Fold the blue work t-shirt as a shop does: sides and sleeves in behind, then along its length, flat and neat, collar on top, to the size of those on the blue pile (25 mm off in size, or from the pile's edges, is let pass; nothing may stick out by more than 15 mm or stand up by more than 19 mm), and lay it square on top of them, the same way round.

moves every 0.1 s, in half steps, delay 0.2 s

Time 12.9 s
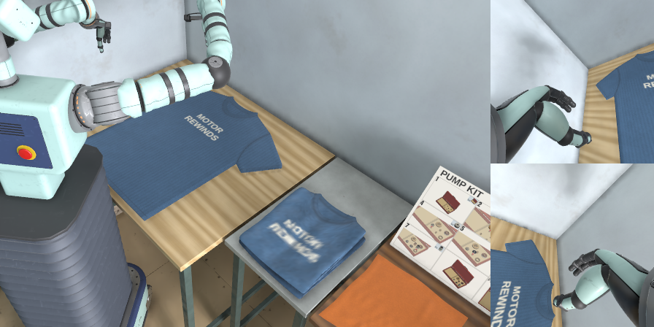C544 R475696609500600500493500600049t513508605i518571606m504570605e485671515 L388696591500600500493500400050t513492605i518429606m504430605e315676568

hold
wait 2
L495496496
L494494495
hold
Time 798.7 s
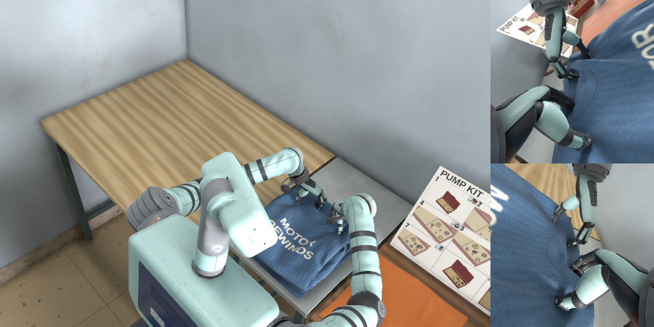C544 R586779470501600494493506600042t512510605i518565605m503565605e583746378 L565780492495600501401495511056t512495605i517426606m503426605e477753476

Lt501498500i500501500m500501500
Lt501491500i500506500m500503500
Lt501484499i500510500m500506500
L500500500t501482498i500511499m500506499
R500500500 Lt501488498i500507499m500506499
R504498502 L502498501t500493499i500506499m500507500
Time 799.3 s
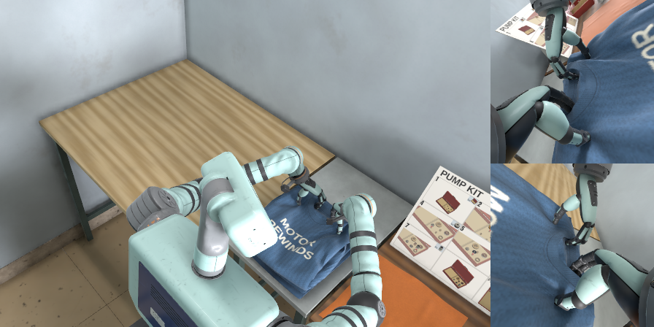C544 R586779470501600494493506600042t512510605i518565605m503565605e583746378 L565780492495600501401494511043t513488605i517433606m503430605e477753476

R504498502 L504498502t500498500
R505500503t500502500 L505498504t499501500i500502500
R505500503 L505498504m500503500
R506498505 L505500504t499501500
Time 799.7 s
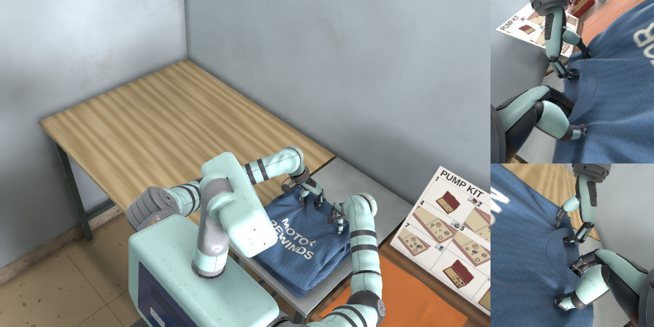C544 R586779471501600494493506600043t514509605i518564605m503565605e583746379 L566780492495600501401495511028t514479604i517440605m503437605e478752476

R508498506 L505500507t499501500
R506500505 L505498507
R507500504 L505500504t498501500
R505498503 L505500504
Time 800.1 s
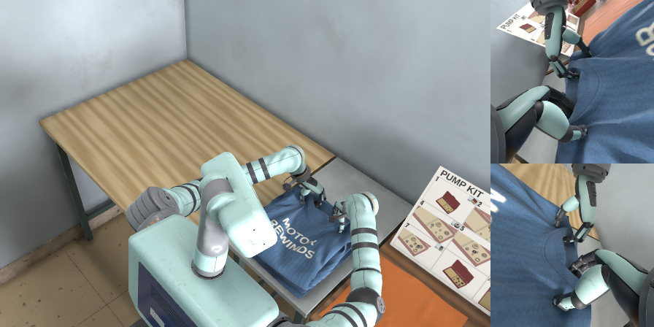C544 R588779472501600494494506600043t514508605i518564605m503565605e582744380 L567780494495600501401495511029t515481604i517440605m503439605e479751476

R505500503i500501500 L503500504
R504500502 L501502503
R502498501 L501500503t498500501i500499501
R502500501502500501500
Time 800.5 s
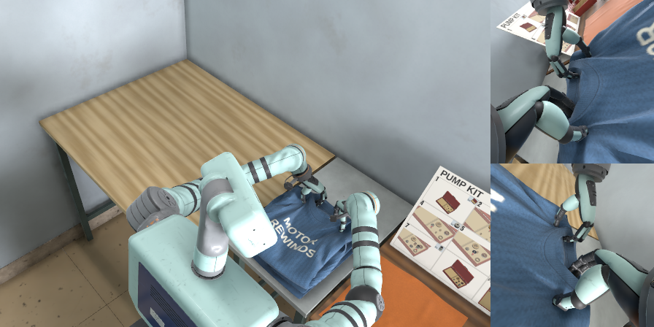C544 R589779473501600494494506600044t515508605i518565605m503565605e582743381 L568780495495600501401495511030t515483604i517440605m503440605e480751476

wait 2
Li500501500m500501501
hold
Rt498501500i500503500m500503501 Lt497503500i500497500m500497501
Rt498497500i500508500m500508501 L499502502t497510500i500489500m500489500
Rt498494500i500511500m500511500 Lt498514500i500485500m500484500
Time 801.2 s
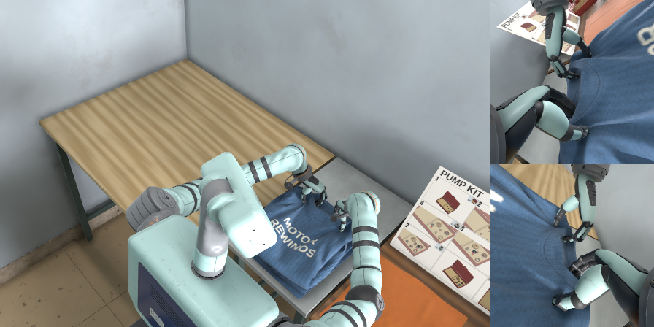C544 R589779473500600494494506600044t515508605i518565605m503565605e582743381 L568780495495600501401495511031t515483605i517440606m503440605e481750476

Lt497515500i500486500m500485500
Rt497495500 Lt497514499i500488499m500488499
R501498498t497495499m500502500 Lt497512498i501491499m500491499
Rt497496499 Lt498510498i501493499m500493499
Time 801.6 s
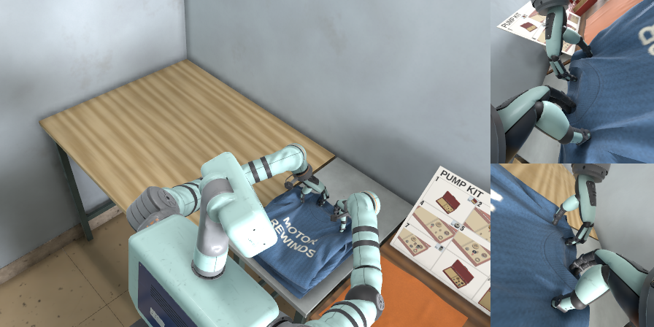C544 R589779474500600494494506600057t515505605i518575605m503575605e582743381 L568780495495600501401495511050t514491605i517428606m503428605e481750476

Rt497496499 Lt498508499m500495500
R503500499 L500500500
R504500500500500500500t497498500 L502500501t499500500i499500500m500498501
R504498500 L503500504t501491501i499506501m500503501
